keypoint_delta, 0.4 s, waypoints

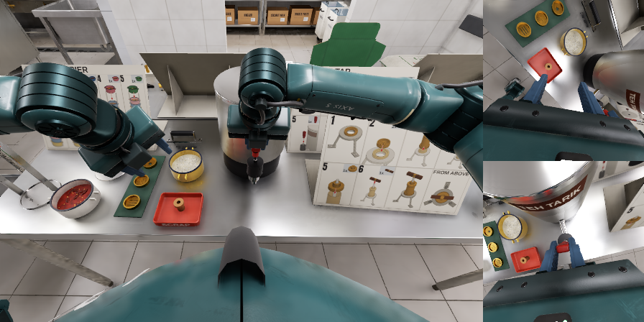R 34 324 344, 3 92 38, 100 0 -7, 21. L -183 309 282, 5 90 42, 73 -32 60, 60. Base. Head 0 48. Camera 560, 0 74 67, 100 0 0

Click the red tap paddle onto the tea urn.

R501510504511500500488500502 L500500500 B500500500 E500499
